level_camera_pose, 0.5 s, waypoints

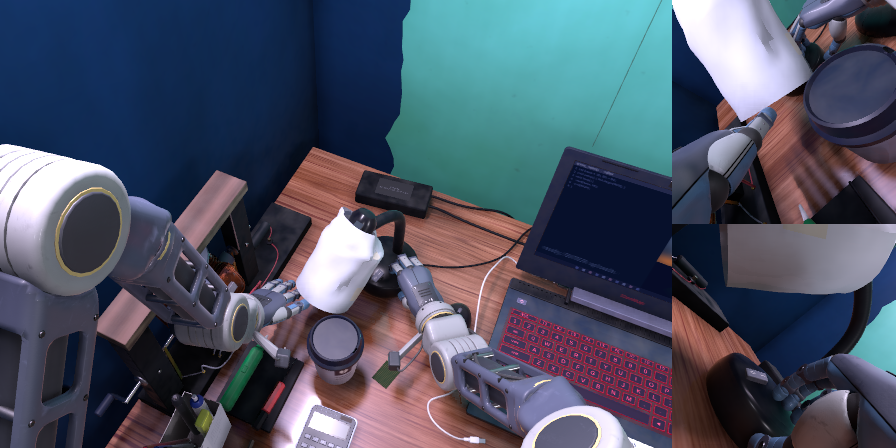R 104 918 529, -18 80 57, -25 -59 77, 33, tips 12 18 104, 18 63 105, 4 64 105, -10 59 102. L -103 864 406, 2 99 -12, -36 -10 -93, 23, tips 46 -87 63, 22 -117 85, 3 -129 86, -15 -122 82. Camera 952, -1 81 58, 100 1 0
R526730382482580557475441577033t500500500i500500500m500500500r500500500 L474716351502599488464490407023t500500500i500500500m500500500r500500500

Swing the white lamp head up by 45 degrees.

R526732382483582555475443578017t501506499i500496500m500498500r500501500 L474705351t500499500i500497496m500501500
